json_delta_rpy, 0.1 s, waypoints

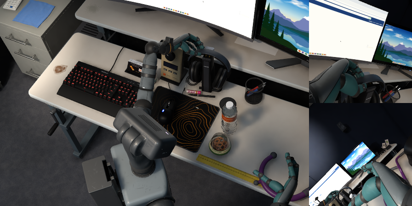R 452 -117 378, -12 99 -8, 99 12 8, 96, tips 15 -12 123, 21 106 124, 4 106 125, -13 107 122, -28 104 102. L 443 549 240, 68 -45 -58, -63 -77 -14, 21, tips 15 -27 124, 20 -61 125, 3 -66 126, -12 -64 122, -28 -61 109. Camera 62 -650 1684, 6 57 -82, 95 -29 -13

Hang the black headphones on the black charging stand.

{"right": {"position": {"x": -0.3, "y": -0.2, "z": 0.1}, "rotation": {"roll": 0.1, "pitch": -0.1, "yaw": 0.0}}, "left": {"position": {"x": -4.8, "y": 6.3, "z": -17.9}, "rotation": {"roll": -1.2, "pitch": -1.9, "yaw": 0.5}, "grip": 0.07, "thumb": {"thumb_x": -0.3, "thumb_y": -20.2, "thumb_z": -6.1}, "index": {"index_x": 0.1, "index_y": 8.1, "index_z": -2.9}, "middle": {"middle_x": 0.7, "middle_y": 8.0, "middle_z": -3.0}, "ring": {"ring_x": 0.4, "ring_y": 3.5, "ring_z": -1.1}, "little": {"little_x": 0.6, "little_y": 1.3, "little_z": -0.2}}}
